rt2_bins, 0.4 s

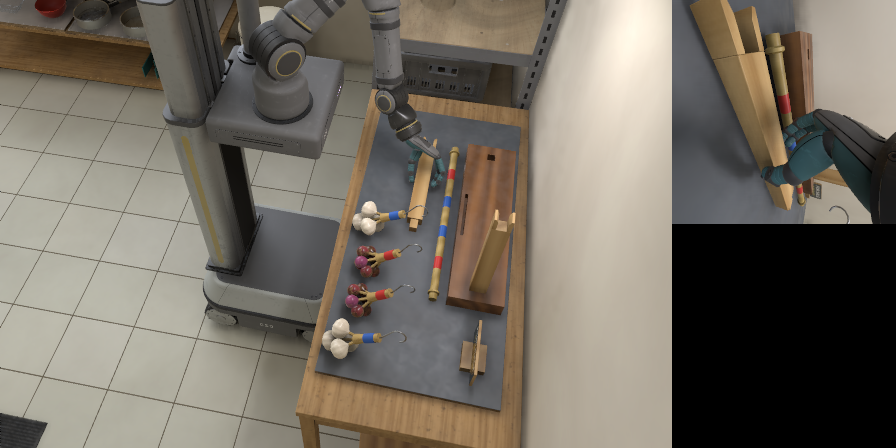R 429 -64 35, 1 -59 -81, 100 -1 1, 41, tips 13 13 105, 17 66 105, 4 67 105. Base. Camera 433 -1045 1219, -13 56 -82, 98 22 0

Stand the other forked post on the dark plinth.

0 128 126 126 128 128 128 162 128 130 128 128 125 128 128 123 128 128 128 128
